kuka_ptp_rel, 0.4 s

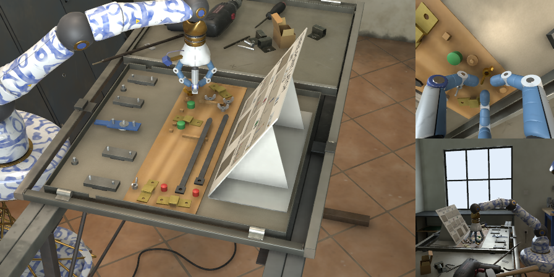R joints -5 43 43 62 -28 85 -64, 557 250 930, 0 -1 -100, -28 96 -1, 24, tips 0 -20 132, 17 10 133, -17 10 132. Torso joints 393. Base. Camera 1014 -1362 2024, -20 77 -61, 97 26 1

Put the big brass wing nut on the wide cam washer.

PTP_REL {A1 0.77, A2 -1.35, A3 0.68, A4 1.00, A5 0.42, A6 0.40, A7 -1.83}
GRIP(23.9)
